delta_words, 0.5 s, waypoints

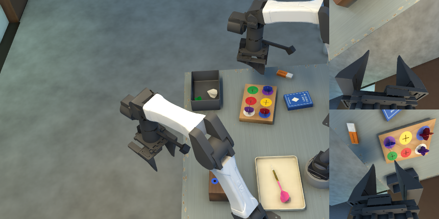R 209 1202 1216, -6 100 -1, -29 -3 -96, 52. L -161 1195 826, -3 100 -5, -70 -6 -71, 75. Camera 1323, -10 75 65, 99 13 0

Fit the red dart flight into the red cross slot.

R left 4 down 7 near 60 tipaway 1 ccw 21 tipleft 3 close 12
